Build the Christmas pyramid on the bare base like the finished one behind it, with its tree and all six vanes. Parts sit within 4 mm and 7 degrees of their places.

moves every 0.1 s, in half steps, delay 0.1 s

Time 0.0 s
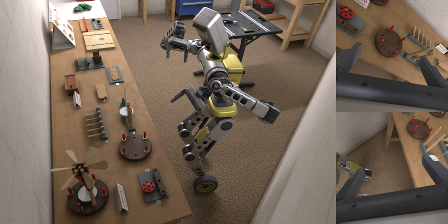C542 R519699592495563422410464477110e506717681 L517703478424562480451465580110e624695472

hold
R500494500 L500494500
R500482500e500482500 L500482500e500482500
R500466500e500466500 L500466500e500466500
R500454500e498454498 L500454500e498456498
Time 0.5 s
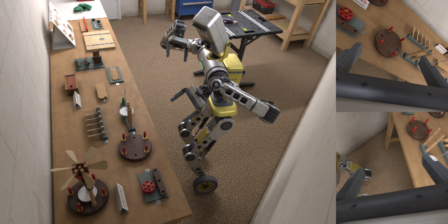C542 R519696592495563422410464477110e505715681 L517700478424562480451465580110e624694472

R500454500e497454497 L500454500e498460498
R500458500e498458498 L500458500e498462498
R500464500e500464500 L500464500e500466500
R500466500e500466500 L500466500e500466500
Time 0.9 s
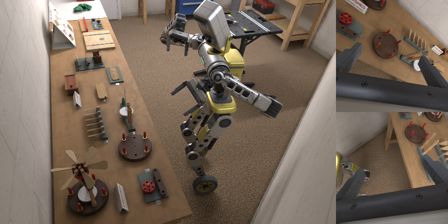C542 R519686592495563422410464476110e505706681 L517690478424562480451465580110e623685472

R500466500e500466500 L500466500e500464500
R500468500e502468502 L500466500e500464500
R500476500e507474505 L500476500e507464503
Re505488503
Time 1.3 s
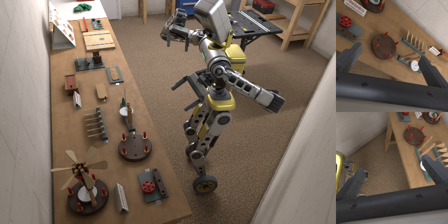C542 R519679592495563422410464477110e505698681 L517683478424562480451465580110e623678472

hold
hold
hold
hold
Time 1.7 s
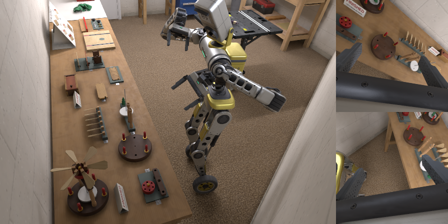C542 R519679592495563422410464477110e506697681 L517682478424562480451465580110e624675472

R486508511505510493500 L489508517516492501500
R470518523511524483500 L475518536535482501500
R450530535517540474500 L459528558555472500500
R438536544520550471500 L450534572569464500500
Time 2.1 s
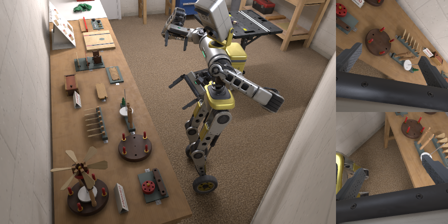C542 R515681595492568427405473486110e507696684 L514685483425564485445452568110e620674470

R433540549518558472500 L445538579577460496500
R431540551517562472500 L446538581578458494500
R432538553515564476500 L446536581578456490500
R432538553514564481500 L446536581575456488500
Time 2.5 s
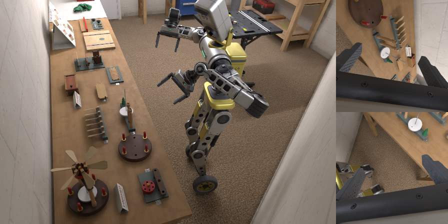C542 R500690606479580443404493526110e512694690 L502693500429571501430430515110e601674460

R431538551511566483500 L446536581574454484500
R431538551509568486500 L448536581574454482500
R433536551506568491500 L450534580573454478500
R433534551503568495500 L451534578572454474500e415538512
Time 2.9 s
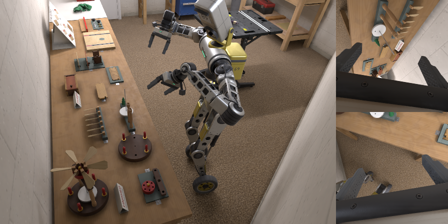C542 R484699618464587466432500573110e515693694 L489702519435573520429451448110e570686458

R435534551502566500500 L460534572570454473500
R441532547500560502500 L469532564566452472500
R456522534498546502500 L481530555565450470500
R472514522498530502500 L489530552563450468500
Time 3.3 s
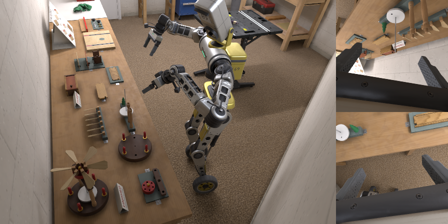C542 R471705628453587485469500595110e516694695 L481709533440572535450500413110e558693461

R488506509500514502500 L495528546562452466500
L501528543560452463500
L502528540559452461500
L501528543559452459500
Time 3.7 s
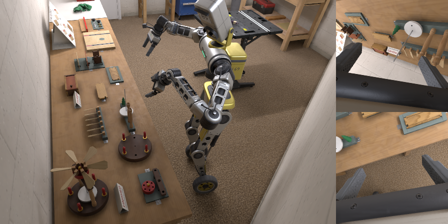C542 R469706629452587488475500597110e516695695 L481714542444569545483543411110e555697463

L501528541558454457500
R500500500 L502528540556454455500
L502528540555454453500
L501526543555456453500
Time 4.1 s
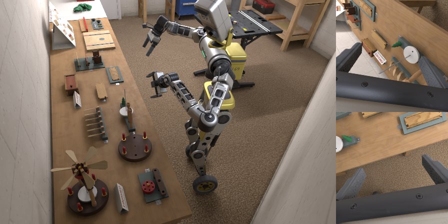C542 R469706629452587488475500597110e516695695 L481720551448565555530574440110e553704466

L501526541555458451500
L502528540552458448500e496534517
L502528540552460446500
L501528543552462446500
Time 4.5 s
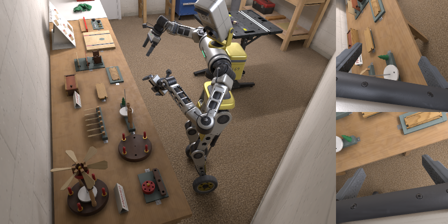C542 R469706629452587488475500597110e516695695 L481726559452559564569571487110e552712470

L501528541551462442500
L502526540549464441500
L502524540547466443500
L502524536544468446500
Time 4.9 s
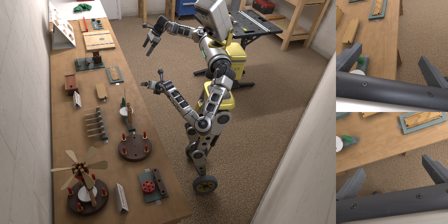C542 R469706629452587488475500597110e516695695 L481733569457551574590527534110e551725477

L500520527532476458500
L499510516521486473500
L500504508510494488500
hold
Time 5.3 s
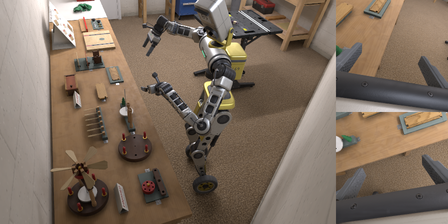C542 R469706629452587488475500597110e516695695 L481736574458547578588500547110e552730481

hold
hold
Le507520515
Le516542535
Le521552549
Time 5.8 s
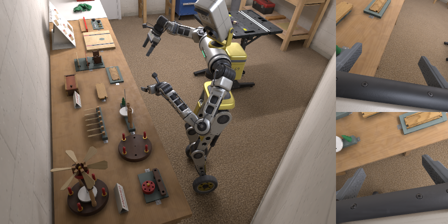C542 R469706629452587488475500597110e516695695 L481736574458547578588500547110e553731482

L500500500e520552555
Le519552561
Le518548566
Le517544570
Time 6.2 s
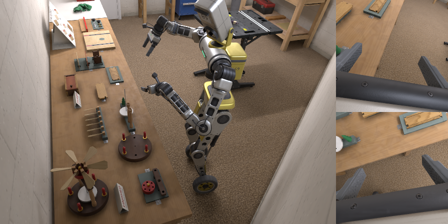C542 R469706629452587488475500597110e516695695 L481736574458547578588500547110e558745497

Le514538575
Le510524555
hold
hold
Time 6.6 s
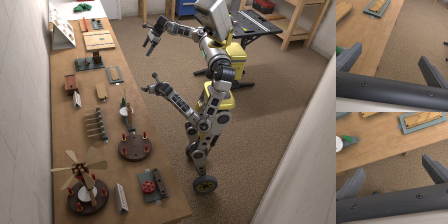C542 R469706629452587488475500597110e516695695 L481736574458547578588500547110e560750508

hold
B500500501
B500500506
B500500513
B500500520
